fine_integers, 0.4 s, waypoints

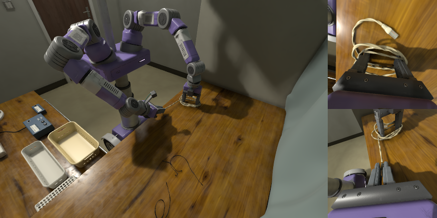R 490 -127 38, 14 82 -56, 99 -17 -1, 11. L 573 49 13, -1 -2 -100, 98 20 -1, 70. Camera 867 -599 579, -45 59 -66, 80 61 0
49012,-12725,3772,-17900,-15040,-9479,1125,57264,4883,1261,19824,24310,-253,6993

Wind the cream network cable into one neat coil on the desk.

49634,-9354,3680,-17862,-14682,-9856,0,57437,5547,1223,28196,13821,-36,7406
